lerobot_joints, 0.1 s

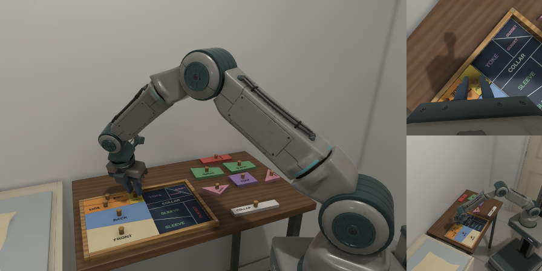R joints 30 49 0 82 -26 48 97, 558 -370 43, -11 -31 -94, -94 34 0, 25. Torso joints 506. Base. Camera 340 449 554, 0 -93 -36, -100 -1 2
{"j1.pos": 30.2, "j2.pos": 49.5, "j3.pos": 0.3, "j4.pos": 81.5, "j5.pos": -25.9, "j6.pos": 48.4, "j7.pos": 97.2, "grip.pos": 22, "t1.pos": 506.4, "forward.pos": 0.0, "left.pos": 0.0, "turn_left.pos": 0.0}

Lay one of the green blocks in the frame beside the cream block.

{"j1.pos": 31.2, "j2.pos": 46.9, "j3.pos": 0.7, "j4.pos": 82.4, "j5.pos": -25.7, "j6.pos": 49.4, "j7.pos": 94.6, "grip.pos": 22, "t1.pos": 506.5, "forward.pos": 0.0, "left.pos": 0.0, "turn_left.pos": 0.0}
